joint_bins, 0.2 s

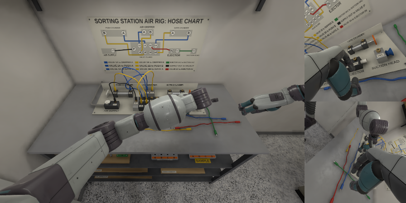R joints 32 94 -38 109 125 -49 -94, 520 -498 194, 36 -5 -93, 8 100 -2, 24, tips 21 36 153, 34 80 154, 9 80 154. L joints 57 3 -68 94 7 -105 81, 631 -197 80, 4 1 -100, -96 -27 -5, 11, tips 24 -36 133, 26 -81 136, 9 -54 93. Torso joints 562. Base. Head 0 45. Camera 117 0 665, 71 0 -71, 0 -100 0

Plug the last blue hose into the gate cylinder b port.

128 128 128 128 128 128 128 52 128 128 128 128 128 128 128 128 128 130 124 120 122 130 143 121 24 128 128 128 128 128 128 128 128 128 128 128 128 128 128 128
